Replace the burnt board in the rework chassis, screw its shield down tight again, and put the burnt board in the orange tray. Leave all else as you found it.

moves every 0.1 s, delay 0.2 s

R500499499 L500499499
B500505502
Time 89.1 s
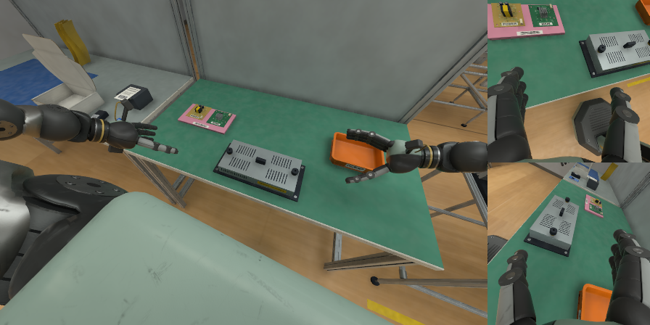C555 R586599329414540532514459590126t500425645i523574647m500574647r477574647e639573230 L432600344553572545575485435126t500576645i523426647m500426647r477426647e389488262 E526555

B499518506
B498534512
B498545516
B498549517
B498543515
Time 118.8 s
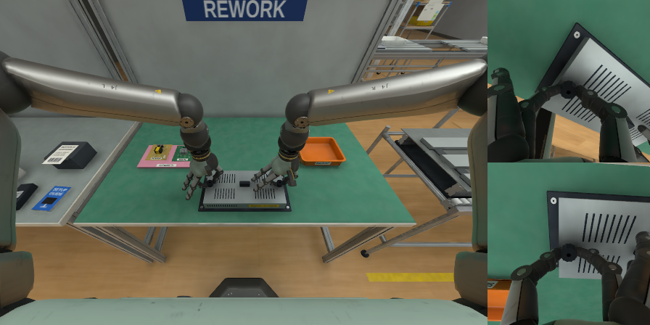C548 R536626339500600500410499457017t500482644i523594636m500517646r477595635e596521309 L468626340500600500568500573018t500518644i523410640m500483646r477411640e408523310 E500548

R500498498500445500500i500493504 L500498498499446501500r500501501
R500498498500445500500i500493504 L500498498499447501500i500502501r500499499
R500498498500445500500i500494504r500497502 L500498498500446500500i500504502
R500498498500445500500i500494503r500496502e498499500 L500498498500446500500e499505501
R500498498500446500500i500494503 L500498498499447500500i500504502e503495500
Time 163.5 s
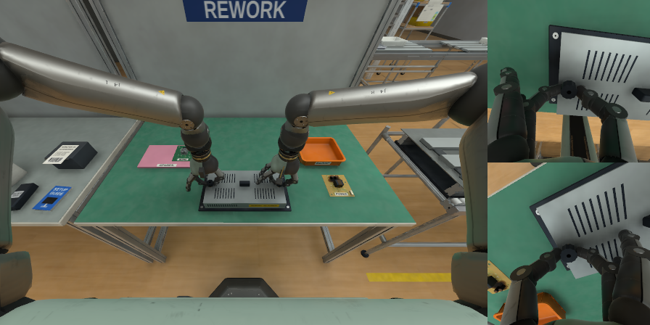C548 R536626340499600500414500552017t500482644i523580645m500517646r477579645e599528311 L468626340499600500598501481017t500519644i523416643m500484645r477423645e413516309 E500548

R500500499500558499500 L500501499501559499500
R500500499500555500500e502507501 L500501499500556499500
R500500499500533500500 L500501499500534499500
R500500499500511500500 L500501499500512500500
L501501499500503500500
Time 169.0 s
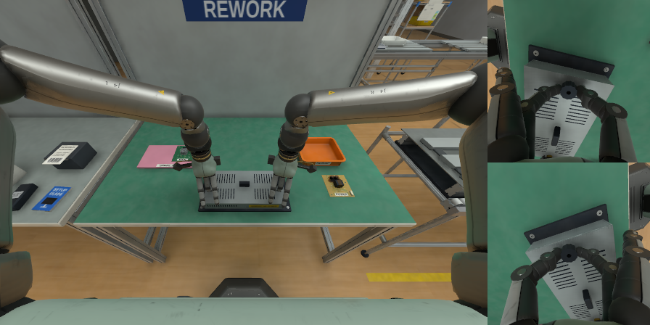C548 R536626339500600500446500416017t500482644i523585642m500517646r477582643e598526310 L468627340500600499518501598018t500518644i523412641m500483645r477417643e412516309 E500548

R499499499500558500500e497498501 L499498498502558500500e499503501
R499498499500558500500 L499498498501558500500
R499499499500557499500e500505501 L499499499501558499500e499503501
R499499499500557500500e496498501 L499498499501558499500
R499498499500558500500 L499498499501557499500e501499500
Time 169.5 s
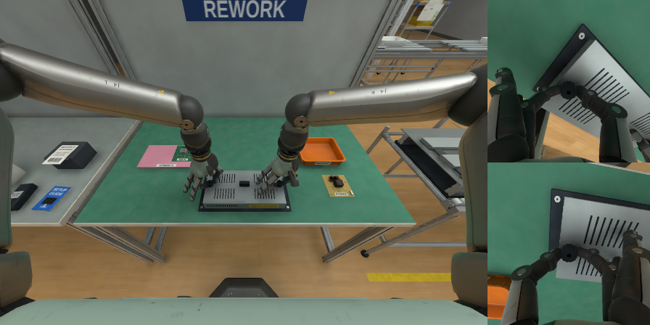C548 R536626340500600499401500510017t500482644i523585642m500517646r477579645e598528311 L468627340500600500596500528018t500518644i523412641m500483645r477419644e412516309 E500548

R499499499501557500500e499502501 L500499499502557499500e499505502
R499499500501557499500e496497501 L500498499501558499500
R499498500500553499500 L500498499501554499500
R500499500500534500500 L500499499501533500500
R500499500e499500501 L500498499500511500500
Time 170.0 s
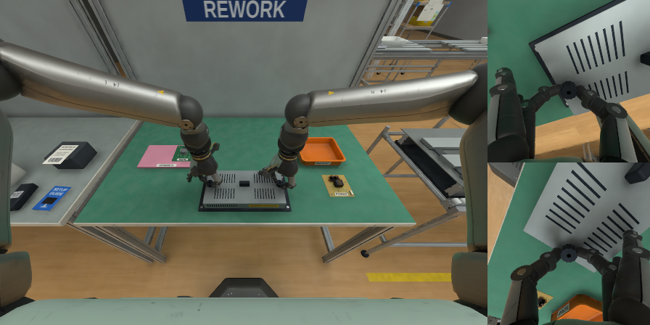C548 R536626340500600500456500590017t500482644i523585642m500517646r477579645e598527311 L468627340500600500574500433018t500518644i523412641m500483645r477419644e413514308 E500548

hold
R499499500500500500500
hold
hold
hold
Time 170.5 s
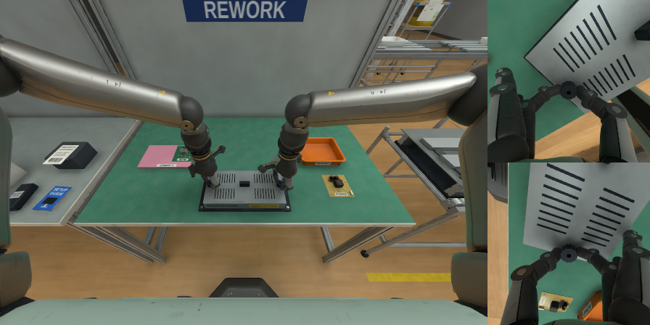C548 R536627340500600500461500592017t500482644i523585642m500517646r477579645e598527311 L468627340500600500571500430018t500518644i523412641m500483645r477419644e414514308 E500548

hold
hold
R500498500
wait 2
R500499500500501500500t500527487m500461477r500499500 L500497499500502499500t500474487i500499499m500538478
R500499500500503500500t500510497m500485495 L500497499500503499500t500491497i500499500m500515495
R500498500500501500500t500499500m500500501r500501500 L500498499500501500500t500501500m500501500
R500499500500493500500r500501500 L500498499500494500500i500499499m500499500
R500499499500473500500t500500499m500501499 L500498499499473500500t500500499
R500499499500453500500t500500499m500501499e494493500 L500499499499452500500t500500499i500501501m500500499
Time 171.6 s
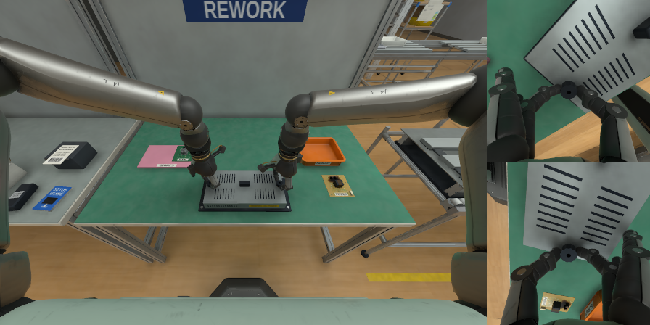C548 R536626340500600500461500592021t500480645i523585642m500518647r477579645e598527311 L468627340500600500571500429021t500520644i523413641m500482646r477419644e414514308 E500548

R500500499500444500500t500499499m500502499 L499500499499444500500t500502499i500502502m500499499
R500499499500442500500t500495500i500506496m500506500r500508496e493489499 L499500498499442501500t500504500i500501501m500497500
R499499498500443500500t500494500i500509494m500506500r500514492 L500499499499442501500t500504500i500499500m500497500
R500499499500444500500t500495500i500513491m500504500r500517489 L500499499499442500500m500498500
R501499499500443500500t500498500i500512491m500502500r500515489e493490499 L500500499499442500500i500493495m500498500r500491495e496510502
